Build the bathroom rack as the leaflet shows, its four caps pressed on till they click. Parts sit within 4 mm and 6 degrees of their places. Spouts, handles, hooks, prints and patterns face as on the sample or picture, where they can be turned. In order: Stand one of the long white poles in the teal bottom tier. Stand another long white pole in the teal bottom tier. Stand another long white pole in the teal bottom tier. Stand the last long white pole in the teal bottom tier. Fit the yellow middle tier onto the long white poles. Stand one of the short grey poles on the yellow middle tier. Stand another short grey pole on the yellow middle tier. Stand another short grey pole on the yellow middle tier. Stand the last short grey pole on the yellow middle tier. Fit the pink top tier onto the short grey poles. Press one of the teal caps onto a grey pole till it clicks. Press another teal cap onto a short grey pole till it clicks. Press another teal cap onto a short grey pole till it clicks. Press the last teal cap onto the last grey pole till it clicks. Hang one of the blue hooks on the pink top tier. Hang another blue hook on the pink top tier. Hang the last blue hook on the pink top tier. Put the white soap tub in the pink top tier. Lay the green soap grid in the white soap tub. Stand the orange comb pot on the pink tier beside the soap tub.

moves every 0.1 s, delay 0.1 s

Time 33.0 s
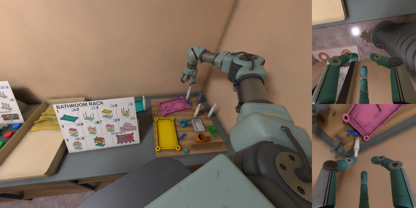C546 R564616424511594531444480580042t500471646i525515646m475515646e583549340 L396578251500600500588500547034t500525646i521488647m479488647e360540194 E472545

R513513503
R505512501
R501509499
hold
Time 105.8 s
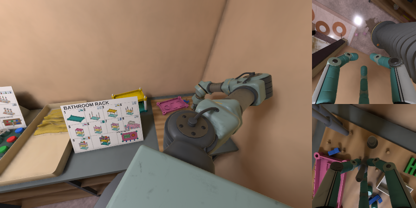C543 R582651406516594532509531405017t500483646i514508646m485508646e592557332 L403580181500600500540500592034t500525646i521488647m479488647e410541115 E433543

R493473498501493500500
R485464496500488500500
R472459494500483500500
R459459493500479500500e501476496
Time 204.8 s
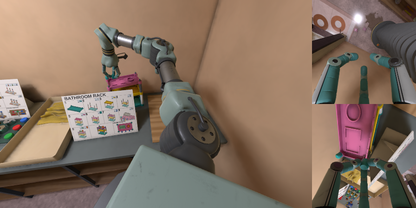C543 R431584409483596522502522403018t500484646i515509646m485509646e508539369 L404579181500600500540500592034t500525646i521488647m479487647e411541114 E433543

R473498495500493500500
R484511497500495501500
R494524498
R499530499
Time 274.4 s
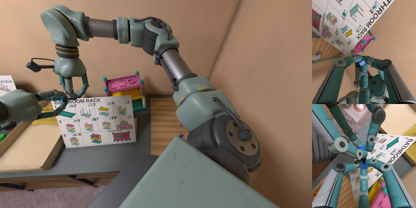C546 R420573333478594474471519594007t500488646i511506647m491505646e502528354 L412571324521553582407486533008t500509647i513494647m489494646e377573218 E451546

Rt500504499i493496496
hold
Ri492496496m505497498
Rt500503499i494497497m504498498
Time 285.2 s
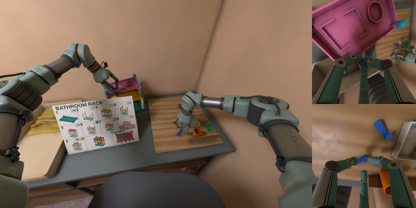C544 R544653353499600499596501472036t500474647i523513647m477513647e594569309 L439598386537592515581460542007t500509646i512493647m489494646e395552310 E502543

hold
hold
hold
L501498498
R502498499 L502498498
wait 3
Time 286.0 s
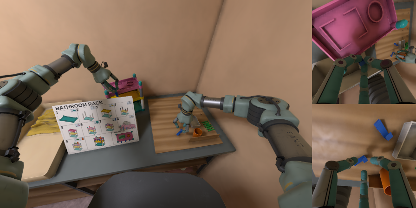C544 R544653353499600499596501472036t500474647i523513647m477513647e594568309 L439598386537592515581460542007t500509646i512493647m489494646e395552310 E502543

R502504498 L501499498502500499500
R503509498500501499500 L500500498504500497500
R503515498 L499501498506499494500
R501516499 L499501499507498492500
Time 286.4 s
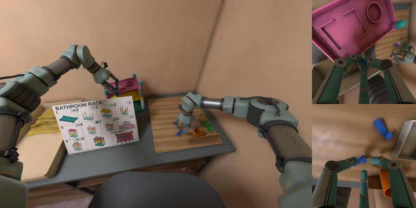C544 R545655353499600498596500472036t500474647i523513647m477513647e594569309 L439598386539590518580457541007t500509646i512493647m489494646e394553309 E502543

R500515499 L498501501507499493500
R500512499 L497501504505499495500
R500506499 L498500504
hold
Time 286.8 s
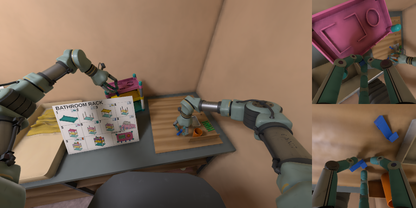C544 R545660353500600498596500471036t500474647i523513647m477513647e593573309 L438599388546585525576448539007t500509646i512493647m489494646e390557306 E502543

R501500499 L501499500
hold
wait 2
L500500499
L500502500
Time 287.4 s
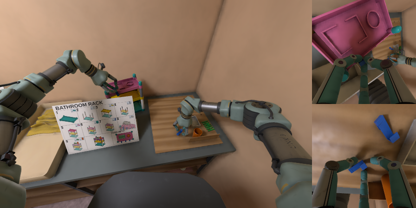C544 R545661353500600499596500471036t500474647i523513647m477513647e593574309 L438599388546585525576448539007t500509646i512493647m489494646e390558306 E502543

L500504500
L500506499
L501506498i490503496
L501505498
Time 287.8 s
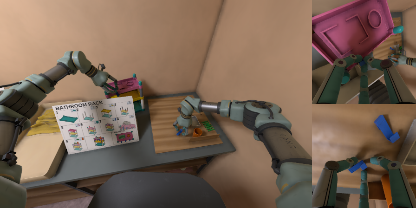C544 R545661353500600499596500471036t500474647i523513647m477513647e593574309 L438601389546585525576448539007t500509646i512493647m489494646e391558306 E502543

L500502497
L498500497500500501500i491503496
L499499497498500504500
L501498498496500509500
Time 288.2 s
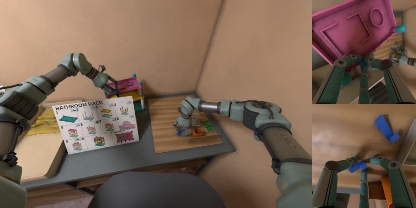C544 R545661353500600499596500471036t500474647i523513647m477513647e593574309 L437602388546585525576448539007t500509646i512493647m489494646e390559306 E502543

L504498499494500512500
L505499500493500514500
L504499499495500510500
hold
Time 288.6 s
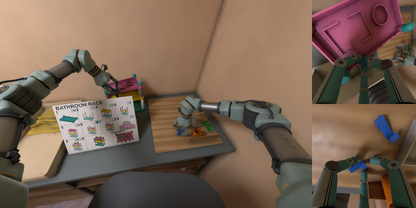C544 R545661354500600499596500471036t500474647i523513647m477513647e593574309 L437602388535592520582460542007t500509646i512493647m489494646e395555309 E502543

hold
Lt500498499i490503495
Lt500497499i489504494m509501496
Rt500504500i496498500m504497500 Li491503496m507501497
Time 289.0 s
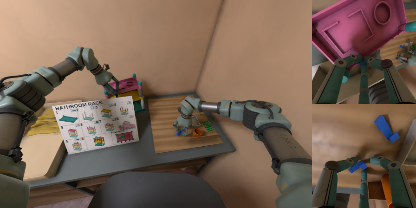C544 R545661353500600499596500471036t500474647i523513647m477513647e592574309 L438602388531594518583465543007t500509646i512493647m489494646e397553311 E502543

Rt500505500m505497500 Lt500499500i497501499m503500499
Rt500505500i496498500 Lt500501500i501499500m499499500
Rt500505500i496497500m505497500 Lt500503500i502499500m498499500
Rt500505500i496497500m505497500 Lt500504500i503498500m497498500
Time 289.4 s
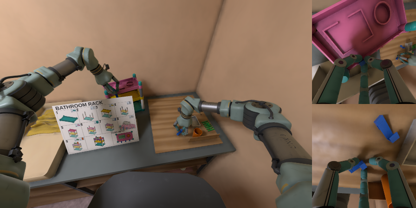C544 R545661354500600499596500471028t500478647i520511647m481511647e592574309 L438602388531594518583465543009t500509647i513493647m488494646e397553311 E502543

Rt500505500i496497500m505497500 Lt500505500i504498500m497498500
Rt500505500i495498500m505497500 Lt500512500i507495500m492495500
Rt500505500i495498500m505497500 Lt500510500i505497500m494496500
Rt500505500i495498500m505497500
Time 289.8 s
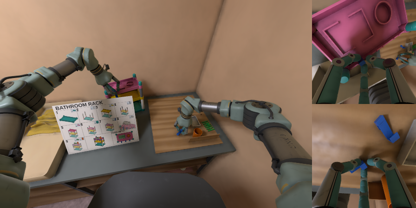C544 R545661353500600499596500471016t500484647i515508647m487508647e593574309 L438603388531594517583465543019t500516647i517491647m485492646e397553311 E502543

Rt500505500i495497500m506497499 Lt500502500
Rt500505500i495497500m506497499
Rt500502499i497498498m504497497
Rt500504497i493496495m509495494
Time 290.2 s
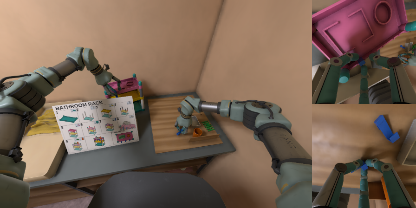C544 R545661353500600499596500471008t500489647i511507648m490506648e593574309 L438603388531594518583465543030t500523647i520489647m480489646e397553311 E502543

Rt500506496i491495494m511493493
R501498499i492496496m510493494
R501492498i493496496m510494494
R500484499500501501500
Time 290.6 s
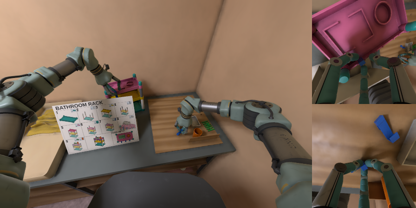C544 R545661353499600499596500471007t500489646i510506646m490506647e593573309 L438603388531594518583465543030t500523647i520489647m480489646e397553311 E502543

R499472499499504504500 L501498498
R496462500498509507500 L501497498
R492452500496513510500
R486446500495516512500 L501496498
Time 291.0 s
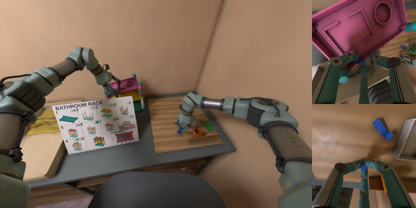C544 R545653354496600498594503467006t500489646i509505646m491507647e595569309 L438603388531594518583465543030t500523647i520489647m480489646e397553310 E502543

R481443501494517513500 L501492498500499500500
R477443501495517513500 L501485498499498499500
R475444501495517514500 L504477496498494496500
R474445501495517514500 L508471493497489494500
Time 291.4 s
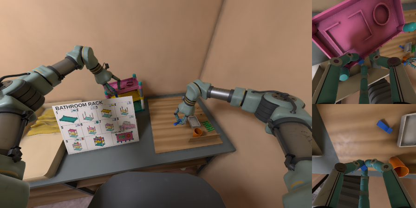C544 R538634354480598494584514448006t500489646i509505646m491507647e599563308 L438600388531593518583464543030t500523647i520489647m480489646e397552311 E502543

R472446501494518514500m509492494 L516468486496485491500
R470447501494517514500 L524468481495482489500
R469448501494517514500 L530474476494481488500
R469449501495517513500 L534479474494480488500
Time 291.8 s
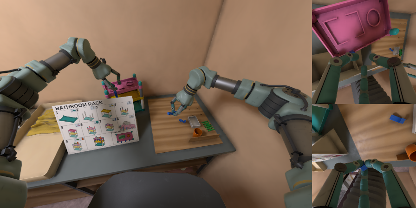C544 R527615355462592495568524430006t500489646i509505646m491507647e599558308 L442590385537591519571459558030t500523647i520489647m480489646e394549309 E502543

R469453501495516512500 L537484472494480488500
R470459501496515511500 L538487472494480488500
R472469500496513510500 L538490471494481488500
R474479500497510509500 L538492471494481488500
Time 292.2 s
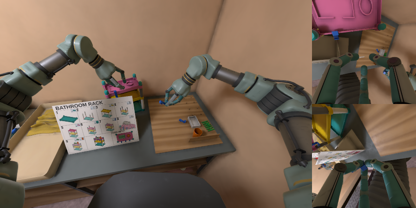C544 R516598357448585498549528417006t500489646i509505646m491507647e598556309 L455584376545587523548455575030t500523647i520489647m480489646e390551306 E502543

R480492499498507506500i493498497 L539493471494480488500e501518500
R486501499499504504500 L540494471494480488500e505520503
R492505499e493510503 L540495472494480488500e508519505
R496504499 L540496473494480488500e509516506
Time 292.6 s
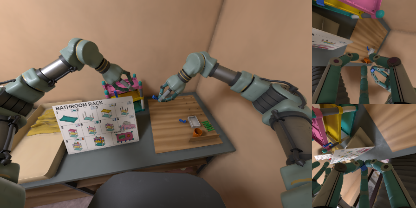C544 R507594357441581501537529412006t500489646i509505646m490507647e595557310 L469582366551582528522456587030t500523647i520489647m480489646e390557305 E502543

L540498475494481488500
L539499477494482489500
L535502482495484490500
L529504488496487492500
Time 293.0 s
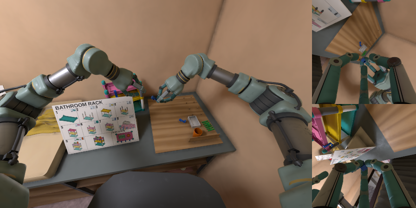C544 R506594357440580502537529412006t500489646i509505646m490506647e594559311 L483580358554576535495461592030t500523647i520489647m480489646e393562308 E502543

L521507495497491494500
L513508500
L507506502500497498500
L503504501
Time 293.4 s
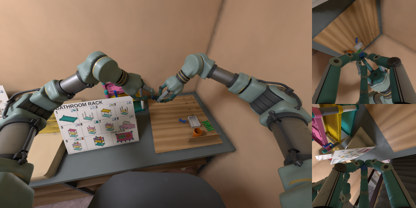C544 R506594357440580502537529412006t500489646i509505646m490506647e594559311 L491582355555574539480466592030t500523647i520489647m480489646e397566310 E502543

L502501499
R500499498 L501500499
hold
hold
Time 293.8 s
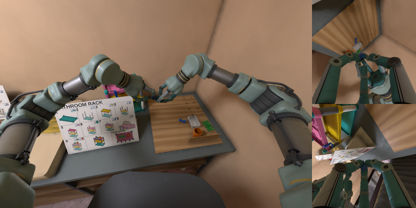C544 R506594357440580502537529412006t500489646i509505646m490506647e594559311 L492584356556573540478466592030t500523647i520489647m480489646e398567310 E502543

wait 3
Ri493498497m509491494 L500499499
hold
hold
L500500499500501499500
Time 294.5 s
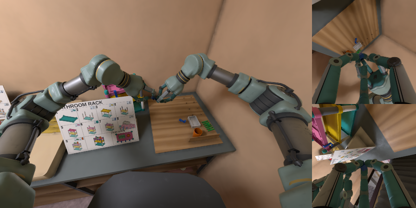C544 R506594357440580502537529412006t500489646i509505646m490506647e594559311 L492584356556573540479466592030t500523647i520489647m480489646e398567311 E502543

L500502499501502497500
L500504500501503495500
L501506500502504493500
L501506501502504493500
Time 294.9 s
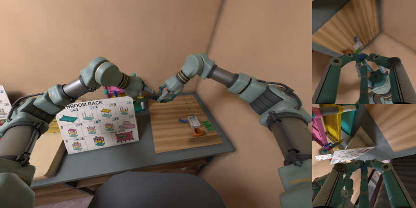C544 R506594357440580502537529412006t500489646i509505646m490506647e594559311 L492585356559570539480466592030t500523647i520489647m480489646e397569309 E502543

L501506501502504494500
L503505502502502496500
L506505502
L508506502
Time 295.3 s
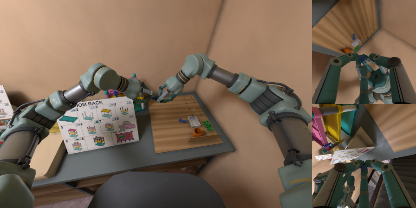C544 R506594357441580502537529412006t500489646i509505646m490506647e594559311 L493588357566565538481465592030t500523647i520489647m480489646e396575307 E502543

L508505502
L505503501
hold
hold
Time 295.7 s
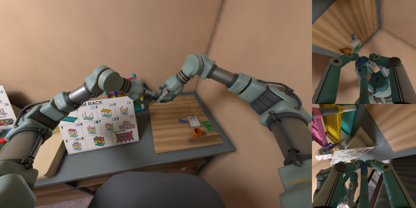C544 R506594357440580502537529412006t500489646i509505646m490506647e594559311 L495590358566565538481465592030t500523647i520489647m480489646e397577308 E502543

hold
Lt500495500i495503500m504502500
hold
Lt500495500i495503500
Lt500495500i494503499m504502500
Lt500495500i495503499m504502500
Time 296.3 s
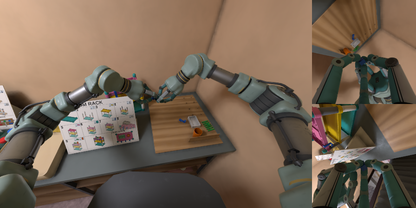C544 R506594357440580502537529412006t500489646i509505646m490506647e594559311 L495590358566565538481465592021t500518647i516491647m483491646e398577308 E502543

Lt500495500i495503500m504502500
Ri494496496m510494494 Lt500495500i499500500m504502500
Lt500495500i500499500m504502500
Lt500495500m500500499
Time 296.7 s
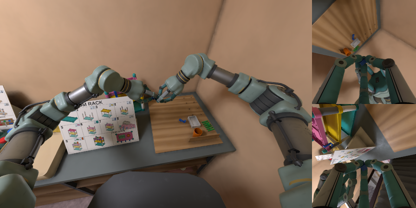C544 R506594357440580502537529412006t500489646i509505646m490506647e594559311 L495590358566565538481465592012t500512647i512494647m487492647e398577308 E502543

Lt500499499i497501499m501501499
Lt500497498i492505496m506503497
Lt500495496i488507494m510505495
Lt500497498i492505496m507503497
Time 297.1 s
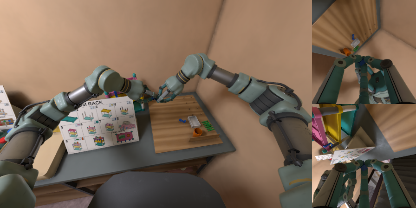C544 R506594357440580502537529412006t500489646i510505646m491507647e594559311 L495590358566565538481465592009t500509646i512493647m488493646e398577308 E502543

Li493503497
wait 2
Rt500503498i496499498m505496497 Li492503496
Rt500499500i499500500m500499500 Lm507502497
Rt500498500i501501500m499501500 Lt500497499
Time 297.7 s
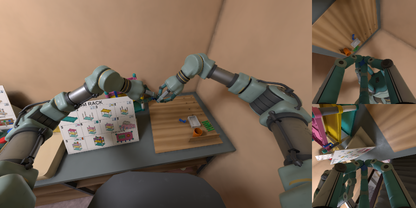C544 R506594357440580502537529412006t500489646i510505646m491507647e594559311 L495590358566565538481465592008t500509646i512494647m489494646e398577308 E502543

Rt500497500i503501500m497502500
Rt500496500i504502500m496503500 Lt500496498
Rt500492500i507504500m492505499 Lm508502497
Rt500489500i507505500m492504499 Li491504496
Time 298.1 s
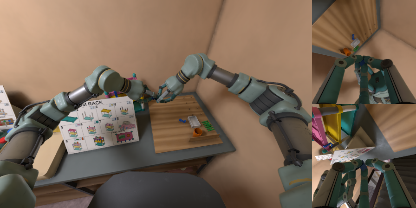C544 R506594357440580502537529412013t500485646i513506646m487508647e594559311 L495590358566565538481465592007t500509646i512494647m489494646e398577308 E502543

Ri506504501
Rt500496500 Lm509502496
Li490504495
Rt500501500i501501500
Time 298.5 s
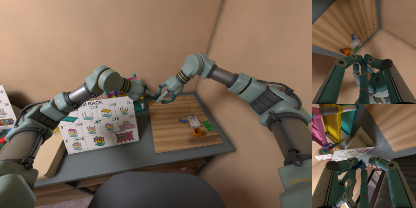C544 R506594357440580502537529412030t500476646i519511646m481512646e594559311 L495590358566565538481465592007t500508645i512494647m489494646e398577308 E502543

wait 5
R502496498 L499497498500501501500
R506491498 L495494497501502502500
R510486499 L489491499502505504500
R514482499500501499500 L482489503504509506500t500497499i489504495m510503496
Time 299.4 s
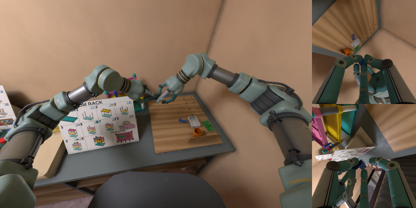C544 R507593357441580502537529412030t500477646i520511646m480512646e595558311 L495589358565566538482465592007t500508645i512494647m489494646e397576308 E502543

R519487500499503496500 L475488509505513508500
R525497503499505493500 L471488515506515510500
R530512507498507490500 L469488520507517512500i489503495
R535524510497509488500 L469490524508518513500m509502495
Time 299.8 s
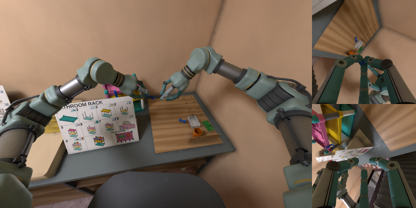C544 R513590358444583503535527410030t500477646i520511646m480512646e598554309 L487586361564569533498459591007t500509646i512494647m489494646e393570307 E502543

R538535512496511485500 L469491526508518513500
R540540513495512484500 L470492527508518513500
R539543514495513483500 L470493527508518513500
R538545514495513483500 L471494527508518513500
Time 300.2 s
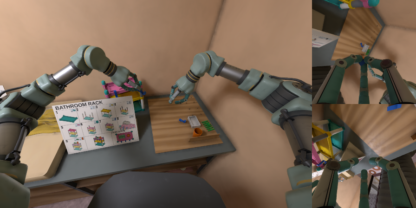C544 R526601362458591505528517405030t500477646i520511646m480512646e600554308 L475583370559576526524452585007t500508646i511494647m489494646e393561308 E502543

R536547513496513482500 L471496526508518513500
R535548513496512482500 L471497527509518513500t500498499
R534549512496512482500 L471501526509518513500
R531551512496512483500 L471505526508518513500
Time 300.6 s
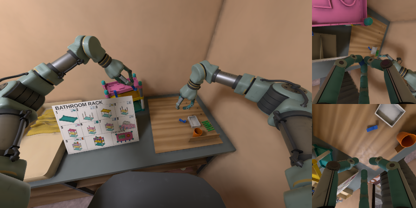C544 R540618367479598504515507401030t500477646i520511646m480512646e597556309 L465582380552583521549451572007t500508646i511494647m489494646e397553311 E502543

R528551510496512483500 L474512524508517513500i489503494
R522550508496512484500 L478518520508517513500
R516545505497511486500 L484522514507515512500
R510539503498509488500 L490523508506513510500
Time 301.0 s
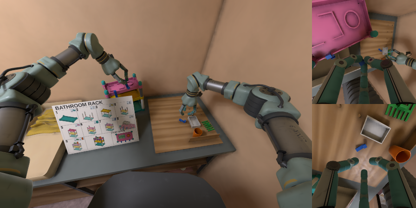C544 R551637371500600499500499400030t500477646i520511646m480512646e589562313 L455586390544588519570454554007t500509646i511494646m489494646e403548314 E502543

R505531501499506492500 L496521503504509507500
R502523499 L499518499503505504500
R501514498500501498500 L500513498m510501496
R501508498 L501507497
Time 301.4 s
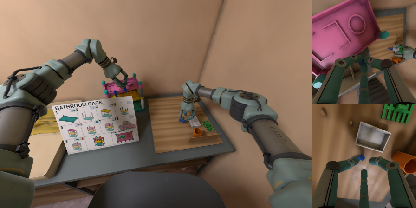C544 R554649372511599496491497400030t500477646i520511646m480512646e581569315 L452595392537591519581458542007t500509646i511494646m489494646e405550315 E502543

R500503498
hold
R500499498 Lm510502496
hold
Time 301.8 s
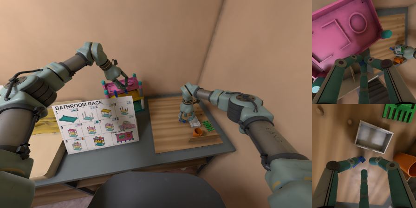C544 R554652372512599496491497400030t500477646i520511646m480512646e579570315 L452597392537591519581458541007t500509646i511494646m489493646e404552315 E502543

hold
hold
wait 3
R501500499500498500500t500501500i498499499m502498499 L501499499501500498500
R500502500500496500500t500504499i494496498m506496498 L500500501503499497500
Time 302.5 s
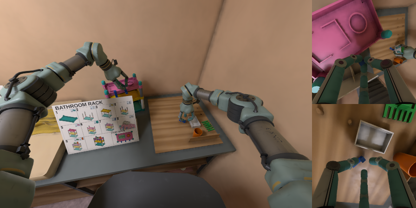C544 R554652372512599496491497400030t500477646i520511646m480512646e579570315 L452597392537591519581458541007t500509646i511494646m489493646e404552315 E502543

R500506500500495500500t500501500i498499500m501499500 L498502502505498495500
R499510500500494500500t500503499i495497499m504497499 L497502503506497494500
R500514499t500499501i503502501m497502501 L496501503505498495500
R500516498 L497500503504498496500
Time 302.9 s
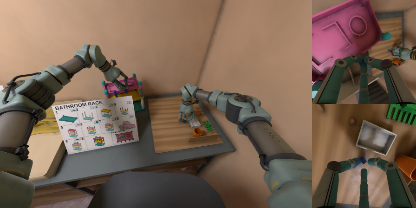C544 R554654373512599496497497400023t500479646i516509646m483510645e578572315 L452597393541588524578452541007t500509646i511494646m489493646e401555313 E502543

R501515498 L499500501503499497500
R501512498
hold
Lt500499499
